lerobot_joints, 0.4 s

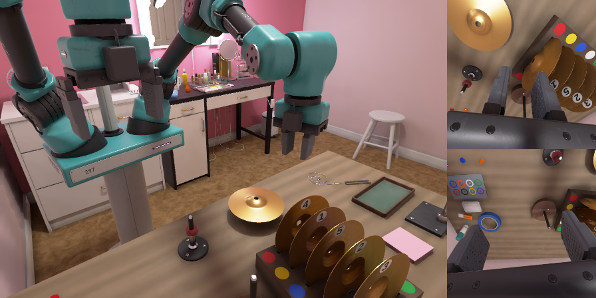R joints -13 34 78 -20 73 20, 682 -222 358, 0 0 -100, 0 100 0, 94. L joints -17 56 61 -21 70 -58, 780 98 229, 2 0 -100, 99 12 2, 30. Camera 1029 -353 471, -65 62 -44, 69 72 -2
{"right_j1.pos": -13.4, "right_j2.pos": 34.2, "right_j3.pos": 78.1, "right_j4.pos": -20.4, "right_j5.pos": 73.5, "right_j6.pos": 20.3, "right_grip.pos": 100, "left_j1.pos": -17.0, "left_j2.pos": 56.0, "left_j3.pos": 60.7, "left_j4.pos": -20.7, "left_j5.pos": 69.7, "left_j6.pos": -57.6, "left_grip.pos": 32}

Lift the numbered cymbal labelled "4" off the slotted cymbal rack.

{"right_j1.pos": -13.4, "right_j2.pos": 34.3, "right_j3.pos": 78.1, "right_j4.pos": -20.4, "right_j5.pos": 73.5, "right_j6.pos": 20.3, "right_grip.pos": 100, "left_j1.pos": -17.6, "left_j2.pos": 67.3, "left_j3.pos": 42.3, "left_j4.pos": -19.8, "left_j5.pos": 76.2, "left_j6.pos": -77.3, "left_grip.pos": 32}
